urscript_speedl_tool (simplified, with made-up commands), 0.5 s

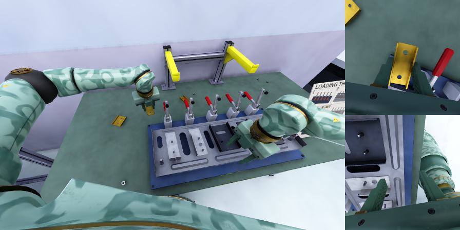R 234 418 153, -18 98 -8, 36 -1 -93, 62. L -123 448 399, -7 98 16, 93 1 36, 35. Base. Head 10 52. Camera 591, 0 79 62, 100 0 0

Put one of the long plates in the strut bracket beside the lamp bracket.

right: speedl(in_tool([0.000, 0.000, 0.000, 0.00, 0.00, 0.00]), a=5)
right: rq_move(112)
left: speedl(in_tool([-0.201, 0.049, -0.088, -0.02, 0.02, 0.19]), a=5)
left: rq_move(196)
set_base([0.000, 0.000, 0.000])
set_head([0.00, 0.00])
